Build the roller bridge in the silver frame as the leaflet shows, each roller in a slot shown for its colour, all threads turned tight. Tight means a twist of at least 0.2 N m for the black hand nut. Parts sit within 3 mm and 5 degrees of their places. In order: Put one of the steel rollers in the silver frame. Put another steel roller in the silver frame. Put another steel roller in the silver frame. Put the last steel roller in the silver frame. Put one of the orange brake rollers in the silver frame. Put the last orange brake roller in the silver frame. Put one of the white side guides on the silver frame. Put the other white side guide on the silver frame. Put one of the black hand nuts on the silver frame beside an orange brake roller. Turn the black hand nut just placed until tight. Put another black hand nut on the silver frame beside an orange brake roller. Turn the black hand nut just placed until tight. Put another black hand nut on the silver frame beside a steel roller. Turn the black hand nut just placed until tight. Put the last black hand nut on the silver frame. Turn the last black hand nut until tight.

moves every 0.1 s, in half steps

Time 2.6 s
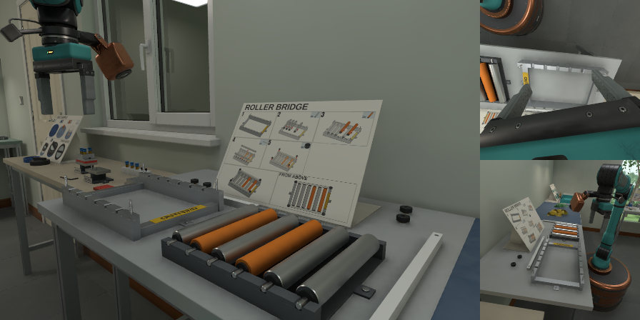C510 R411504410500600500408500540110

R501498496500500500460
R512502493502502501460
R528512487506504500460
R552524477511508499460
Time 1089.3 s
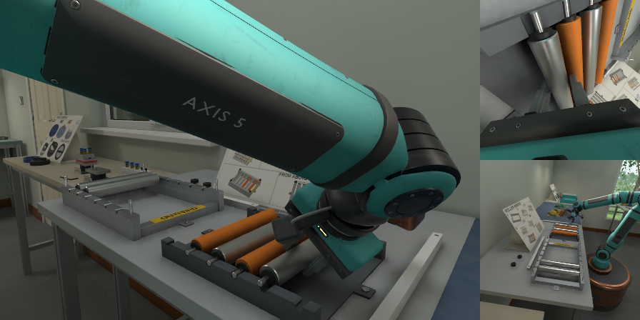C510 R520558359475573564444436552032

hold
hold
hold
hold
R498496499
R498494499
R499492498
R499490498
R499488498
R501486498
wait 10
R501486496
hold
R501484496
hold
hold
hold
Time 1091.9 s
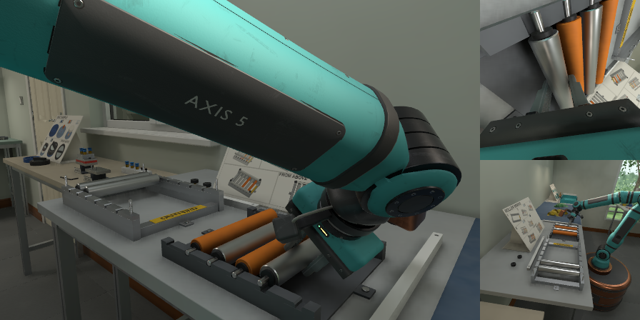C510 R520557358475573563444436552032

hold
hold
hold
hold
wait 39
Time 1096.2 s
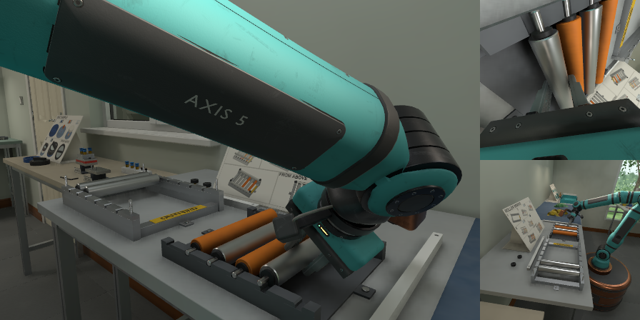C510 R520557358475573563444436552031

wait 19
R499486498
hold
hold
hold
hold
hold
hold
hold
hold
hold
hold
hold
hold
R499486496
hold
hold
hold
hold
hold
hold
hold
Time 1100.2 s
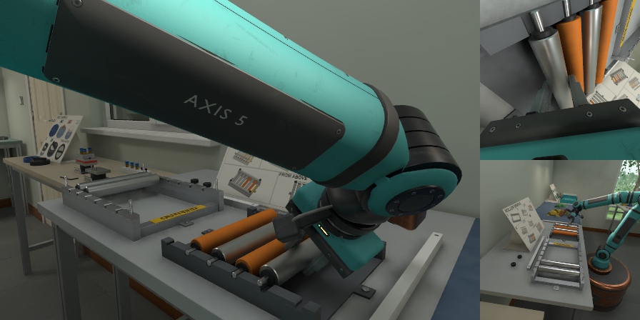C510 R520557358475573563444436552031

hold
hold
hold
hold
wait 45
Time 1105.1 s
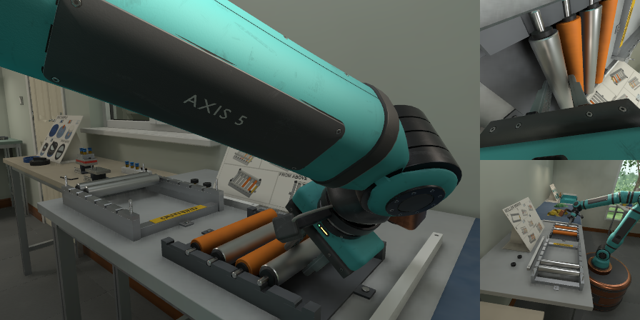C510 R520557358475573563444436552031

hold
hold
hold
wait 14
R499486496
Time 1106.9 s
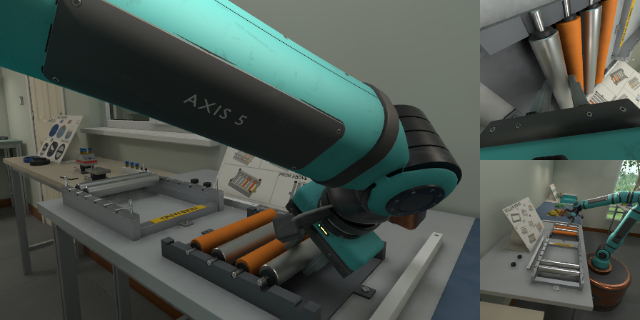C510 R520557358475573563444436552031

hold
hold
hold
hold
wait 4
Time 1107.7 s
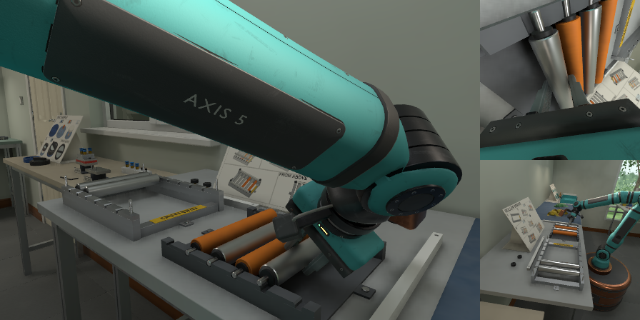C510 R520557358475573563444436552031

hold
hold
hold
hold
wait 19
